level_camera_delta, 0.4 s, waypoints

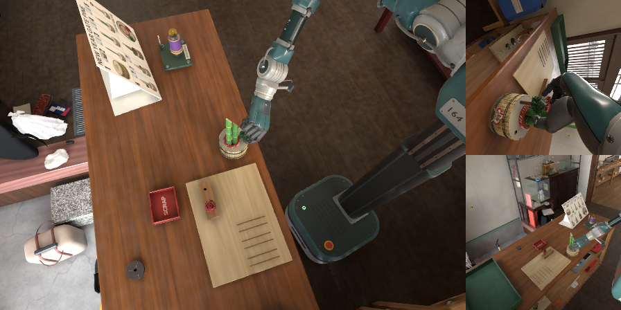R 51 850 467, -58 80 -16, 26 -1 -97, 29, tips 15 17 124, 15 77 125, 6 44 74, -10 40 66, -21 39 59. Base. Camera 968, 1 91 41, 100 -1 0

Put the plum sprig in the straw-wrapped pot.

R514482505500500500499t500500500i500499500m500500500r500500500l500500500
